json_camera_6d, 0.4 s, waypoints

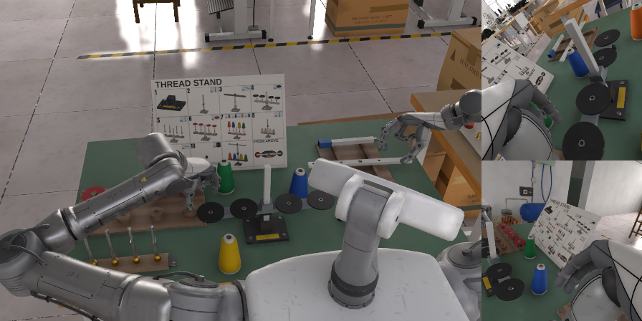R 396 -21 1250, -42 82 39, -66 -57 49, 44, tips 14 21 134, 26 81 135, 7 81 136, -11 43 71. L -95 97 1252, 4 78 62, -64 50 -58, 46, tips 12 -7 134, 17 -93 136, 6 -47 80, -11 -43 71. Base. Camera 1028, -1 -77 -64
{"right": {"position": [0.396, -0.021, 1.250], "rotation": [-0.622, 0.053, -0.781, -0.659, -0.575, 0.485], "gripper": 0.044, "thumb": [0.014, 0.021, 0.134], "index": [0.026, 0.081, 0.135], "middle": [0.007, 0.081, 0.136], "ring": [-0.011, 0.043, 0.071]}, "left": {"position": [-0.095, 0.097, 1.252], "rotation": [0.764, 0.379, -0.522, -0.644, 0.498, -0.581], "gripper": 0.046, "thumb": [0.012, -0.007, 0.134], "index": [0.017, -0.093, 0.136], "middle": [0.006, -0.047, 0.080], "ring": [-0.011, -0.043, 0.071]}, "base": [0.000, 0.000, 0.000]}

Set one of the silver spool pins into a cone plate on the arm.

{"right": {"position": [0.395, -0.021, 1.250], "rotation": [-0.622, 0.053, -0.781, -0.659, -0.575, 0.486], "gripper": 0.045, "thumb": [0.014, 0.021, 0.134], "index": [0.026, 0.081, 0.135], "middle": [0.007, 0.081, 0.136], "ring": [-0.011, 0.044, 0.071]}, "left": {"position": [-0.127, 0.113, 1.250], "rotation": [0.663, 0.364, -0.654, -0.742, 0.441, -0.505], "gripper": 0.023, "thumb": [0.015, -0.023, 0.134], "index": [0.017, -0.075, 0.136], "middle": [0.006, -0.046, 0.081], "ring": [-0.011, -0.043, 0.071]}, "base": [0.000, 0.000, 0.000]}
